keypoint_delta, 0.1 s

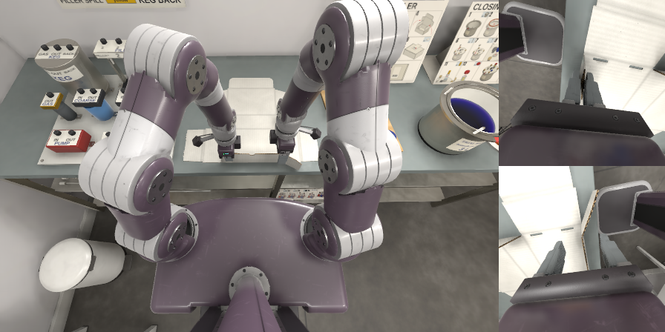R 111 658 346, 1 100 -3, 2 -3 -100, 66. L -74 689 346, 0 100 -1, -2 1 100, 12. Base. Head 0 66. Camera 741, 0 91 40, 100 0 0

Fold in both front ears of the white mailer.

R524481484500504487500495487 L500500500501500488500501512 B500500500
